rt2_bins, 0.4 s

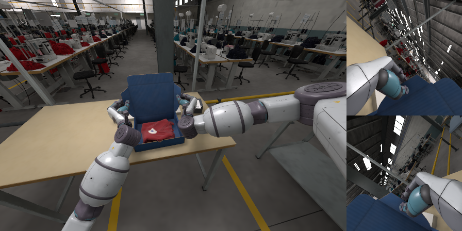R 834 -185 212, 93 38 1, 38 -93 2, 0, tips 22 45 153, 30 63 155, 7 63 155. L 831 142 209, 94 -34 0, -34 -94 0, 0, tips 22 -49 153, 31 -68 154, 5 -68 154. Base. Camera 221 -17 575, 76 -15 -63, -20 -98 0

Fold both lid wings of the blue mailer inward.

0 128 129 128 129 130 145 255 128 128 128 128 128 128 128 128 128 127 126 127 128 128 128 255 128 128 128 128 128 128 128 128 128 128 128 128
